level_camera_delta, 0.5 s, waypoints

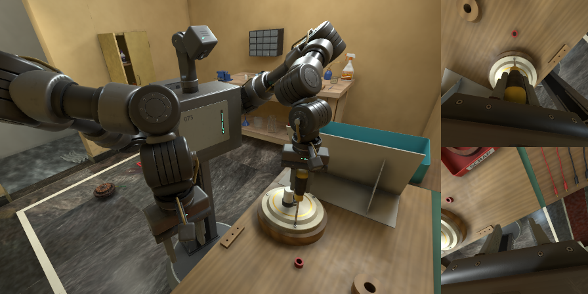R -98 387 289, 1 100 -1, -82 0 -57, 56. L 196 401 472, 0 100 0, -94 0 33, 29. Base. Camera 634, -3 48 88, 100 7 0

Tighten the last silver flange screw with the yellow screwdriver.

R500500500 L494500497500358500471 B500500500
